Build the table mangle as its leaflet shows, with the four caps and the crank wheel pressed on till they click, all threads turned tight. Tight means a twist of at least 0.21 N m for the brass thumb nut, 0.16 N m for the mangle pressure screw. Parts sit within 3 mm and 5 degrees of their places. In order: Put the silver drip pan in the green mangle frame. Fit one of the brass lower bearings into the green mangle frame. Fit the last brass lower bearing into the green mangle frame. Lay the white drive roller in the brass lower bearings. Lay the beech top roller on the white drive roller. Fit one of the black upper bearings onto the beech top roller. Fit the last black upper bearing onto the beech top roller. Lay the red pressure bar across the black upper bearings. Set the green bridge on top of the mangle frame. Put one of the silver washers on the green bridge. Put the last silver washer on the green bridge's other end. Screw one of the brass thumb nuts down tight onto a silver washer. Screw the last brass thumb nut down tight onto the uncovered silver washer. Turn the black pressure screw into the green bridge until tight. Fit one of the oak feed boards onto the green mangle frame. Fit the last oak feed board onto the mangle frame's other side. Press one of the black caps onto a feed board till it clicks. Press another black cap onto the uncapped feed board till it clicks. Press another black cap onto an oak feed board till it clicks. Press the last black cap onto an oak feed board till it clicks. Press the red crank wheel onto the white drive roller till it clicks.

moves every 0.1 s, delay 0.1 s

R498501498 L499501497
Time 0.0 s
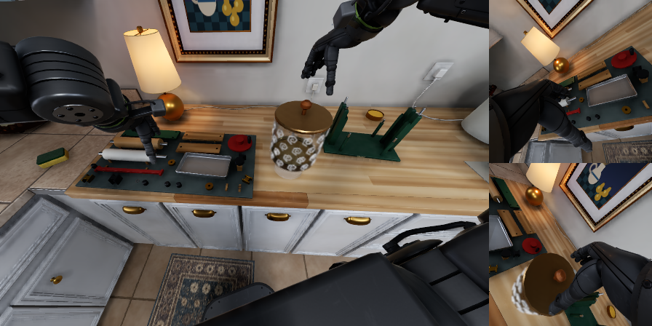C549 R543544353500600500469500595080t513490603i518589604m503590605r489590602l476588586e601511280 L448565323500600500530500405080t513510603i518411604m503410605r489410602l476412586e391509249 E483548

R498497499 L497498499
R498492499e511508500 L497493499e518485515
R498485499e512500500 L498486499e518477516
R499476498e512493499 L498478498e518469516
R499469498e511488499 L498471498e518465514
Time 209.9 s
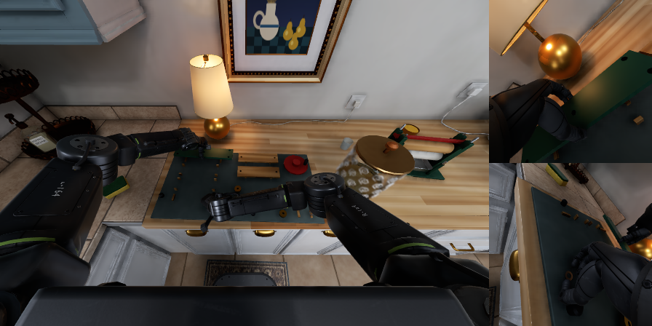C552 R466666317499600501431499572015t514520590i514559591m505537563r492533556l482533551e554599300 L451653386500600500495500400054t512495604i520428605m506428605r491464547l482465543e419572305 E500552

Rt500499501
Ri499500501
hold
Ri499501501
Lt500477498
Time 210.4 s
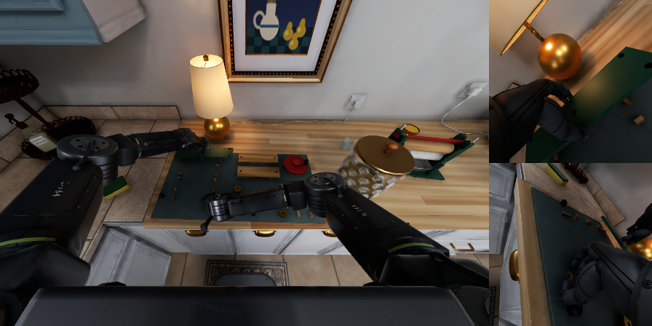C552 R466666317499600501431499572016t514519591i514559591m505537563r492533556l482533551e554598300 L451653386500600500495500400054t514496604i520428605m505428606r491464547l482465543e420572304 E500552

Rt501504500i500497501
R501502499t501505500i501495500
R501503499
R502504498t500503500i500495500
Ri500495500
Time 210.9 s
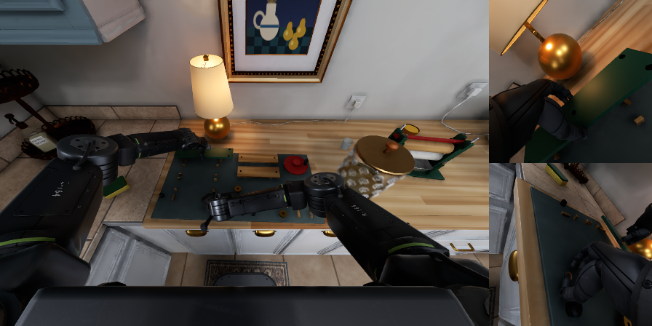C552 R466666318499600501431499572010t515523591i515556591m505537563r492533556l482533551e554598300 L451653386500600500496500400054t513495605i520428605m505428606r491464547l482465543e420572304 E500552

Rt500502500
Rt500502500i501495500
R501503498t500503500
Rt500503500i500495500 Lt499477498m500510498
Rt500503500
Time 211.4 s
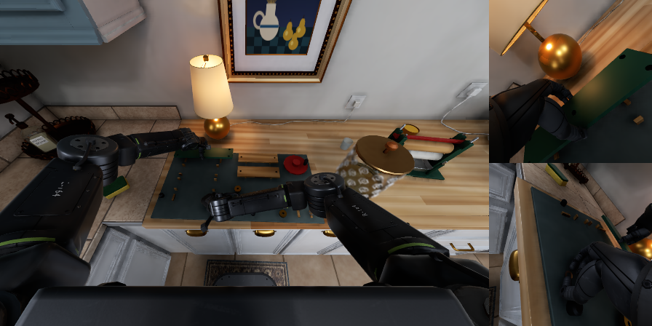C552 R466666318499600501431499572006t514525590i515551591m505537563r492533556l482533551e554599300 L451653386500600500495500400054t513495605i520428605m505428606r491464547l482465543e419572305 E500552

Rt500503500i500496500
R501501499t500499500i500499500l500500499
R501498499t501502499i501497499m500500498r500501498l500500498
R501496499m500500497r500500497
R501493498t501504499l501500498
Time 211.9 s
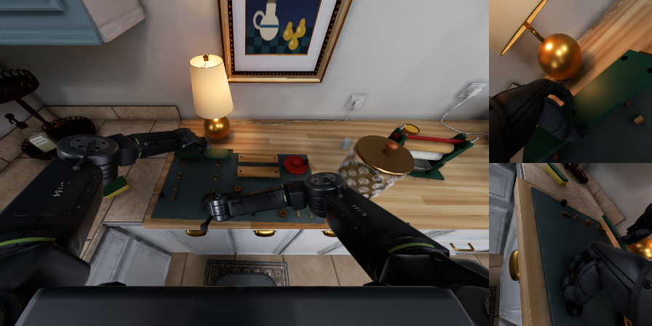C552 R466666317499600501431499572004t514526590i516549591m505537562r492534555l482533549e555598300 L451653386500600500495500400054t511495605i520428605m506428606r491464547l482465543e420572304 E500552

R501494498i500497499m500500497r500500498l501500498 Lt502478498
Rm500500497r500500498
Rt500504498r500500498l500500498
Rt500503498m500500498
Rr500501499l500501499
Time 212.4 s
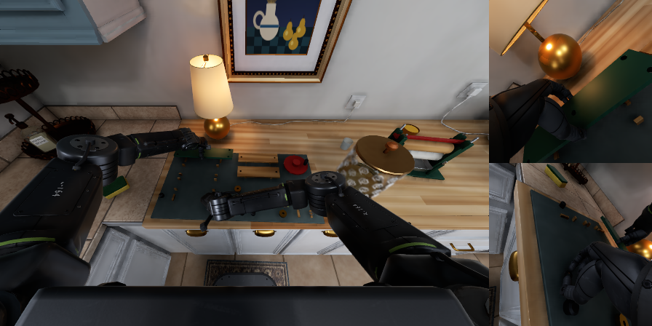C552 R466664317499600501431499572004t515526591i515549592m505537557r492533551l482533547e555598301 L451653386500600500495500400054t512495605i520428605m506428606r491464547l482465543e419572304 E500552

Rt500503499
R503497499 L504496498
R507489499m500500501 L510490497500499500500
R515479500 L518483497
R529470501501501500500 L526475496500498500500
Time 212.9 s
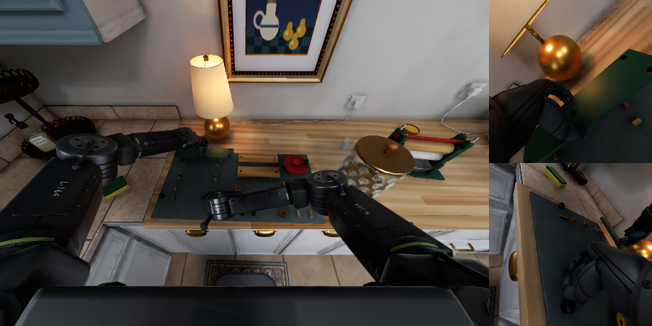C552 R467662317499600501431499572004t514526591i515549592m505537557r492534551l482534546e556597301 L452651386500600500496500400054t512495605i520428605m506428606r491464547l482465543e420571305 E500552

R542464502 L533468496500497500500
R550460503500501500500e551471508 L537465495500496500500
R553458504500502500500e554467505 L539463495501496500500
R554458503e554464501 L540463495500496500500
R554458503500502500500t501504498i501496498 L539462496500497499500
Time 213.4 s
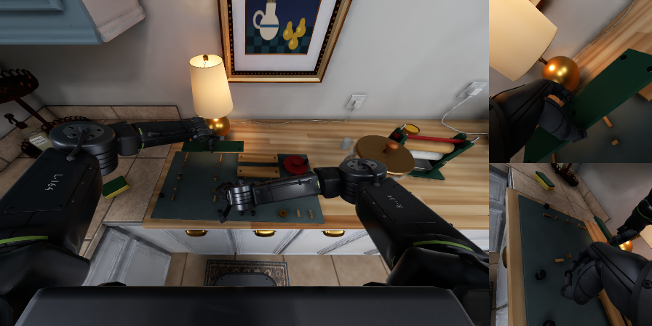C552 R484646319499600502432498574004t514526591i515549592m505537557r492534551l482534546e573588304 L466638385500600500501500400054t512495605i520428605m506428606r491464547l482465543e421565307 E500552

R554458503m500500499r499501499 L539462495500497499500
R554458503499502499500l500500499 L538463495500497500500e521479508
R553458503499502499500t500504498 L539463495500496500500e524479508
R553459503 L538463496500496500500e525479508
R553458503500502500500 L538463496500496500500t503477498m499511498
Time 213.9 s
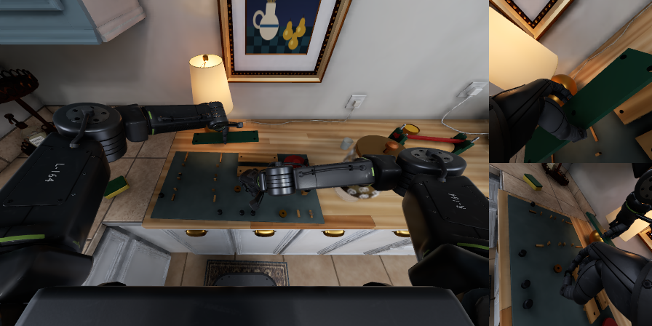C552 R507628321499600502434498575004t515526591i516549592m505537556r491535550l482534545e595574299 L482623384500600500506500400054t512495605i520428605m506428606r491464547l482465543e429557310 E500552

R553458503500502500500 L538463495500497500500
R553458503 L538463495501497499500
R553458503500502499500 L536464495501497499500
R553458503500502499500 L533466496501497499500t500477498m500510498
R552458503 L529471496500497500500
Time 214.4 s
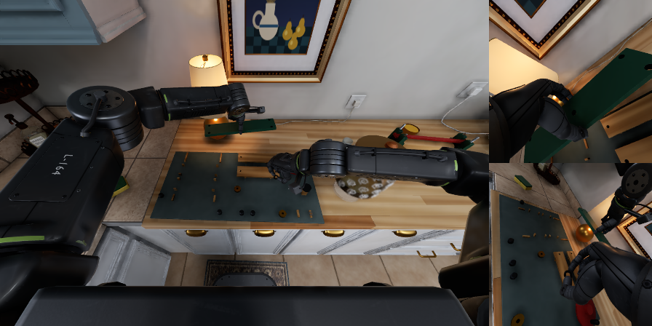C552 R529610324499600502436498577004t515526591i516549592m505537556r491535550l482534545e615560285 L498608383501600501511501401054t514495605i520428605m505428606r491464547l482465543e439551312 E500552

R552458504499502500500 L523476496500497500500
R551458504499502500500 L516482497e519490500
R550459503500502500500 L508490497e512492500
R546462503
R537469502500501500500
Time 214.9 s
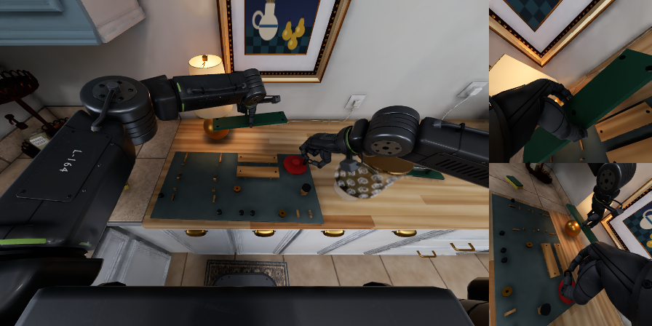C552 R551593326499600502438498579004t515526591i516549592m505537556r491535550l482534545e626553265 L506601383501600501514500401054t513495605i520428605m505428605r491464547l482465543e447547313 E500552

R527477501
R515487500
hold
Lt499477498
R499500499500501499500
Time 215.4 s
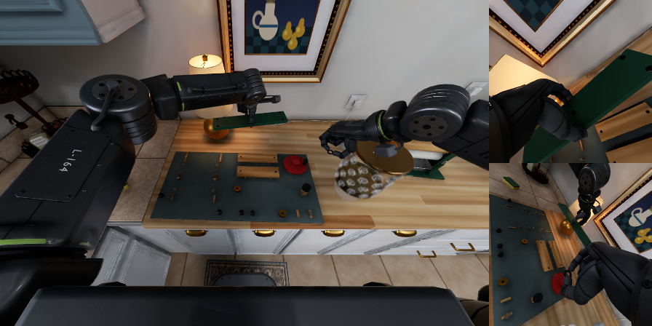C552 R560585327499600502439498579004t514526591i516549592m505537556r491535550l482534545e629552257 L506601383501600501514501401054t513495605i520428605m505428605r491464547l482465543e448546313 E500552

R499500498 L499498498
hold
hold
Lt502477498
hold
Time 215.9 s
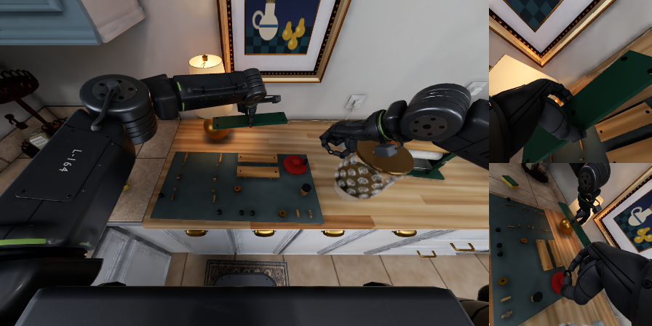C552 R560585327499600501440498580004t514526591i516549592m505537556r491535550l482534545e629551257 L506600383501600501514501401054t511495605i520428605m505428605r491464547l482465543e448546313 E500552

R497501498 L497499499
hold
hold
R497500498
hold
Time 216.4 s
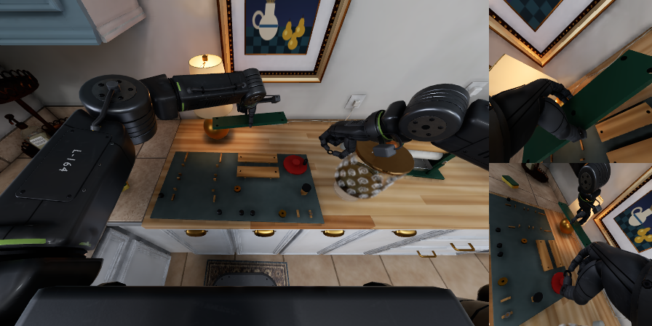C552 R560585327499600501440498580004t514526591i516549592m505537556r491535550l482534545e629551257 L505601383501600501514501401054t511495605i520428605m505428605r491464547l482465543e448546313 E500552

hold
hold
B500499500
B501495499
B502489497
B503484496
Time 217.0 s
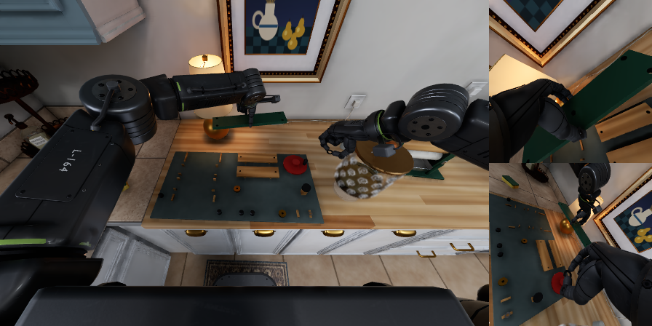C552 R560585327499600501440498580004t514526591i516549592m505537556r491535550l482534545e630551257 L506600383501600501514501401054t511495605i520428605m505428605r491464547l482465543e448546313 E500552

L502499498 B504479495
R503501499 Lt503477498 B504473494
B505468492
B506464491
B507459490
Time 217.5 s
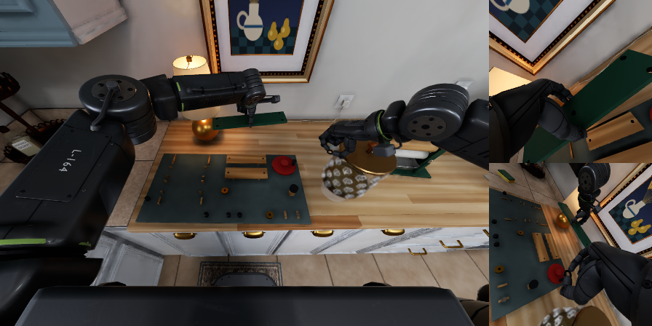C552 R560585327499600501440499580004t514526591i516549592m505537556r491535550l482534545e629551257 L506601383501600501514501401054t513495605i520428605m505428605r491464547l482465543e448546313 E500552

B508455490
B508452489
B508448488
B509445487
B510443486
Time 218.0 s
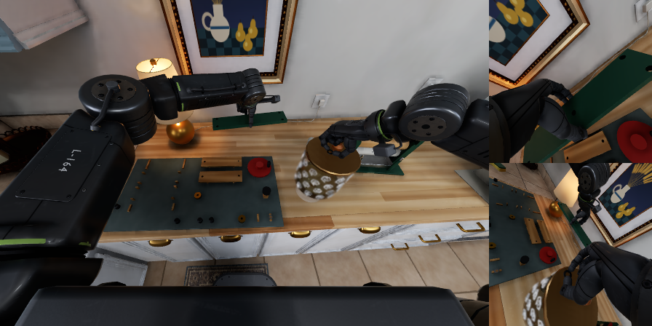C552 R560585327499600501440499580004t514526591i516549592m505537556r491535550l482534545e629551257 L506601383501600501514500401054t513495605i520428605m505428605r491464547l482465543e448546313 E500552

L500498498t500477498 B510441486
B510440486
B510438485
B510438485
B510439485
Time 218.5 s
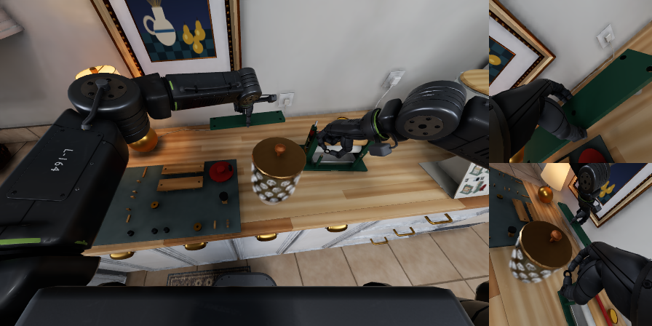C552 R554585326498600501440497580004t514526591i516549592m505537556r491535550l482534545e618550259 L500600382500600501514501401054t512495605i520428605m505428605r491464547l482465543e433545311 E500552

B510440486
B510440486
B509441486
R504502498 B509443486
B509445487
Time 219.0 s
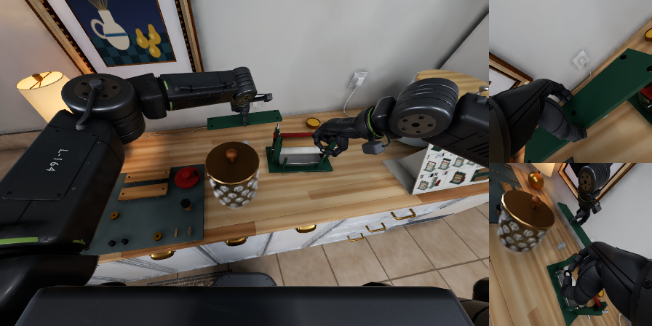C552 R553584327499600502440498580004t514526591i516549592m505537556r491535550l482534545e621550261 L499600383501600500514500401054t512495605i520428605m505428605r491464547l482465543e436545312 E500552

L493498496 B509448488
B508453489
B507457491
B506461491
B505465491
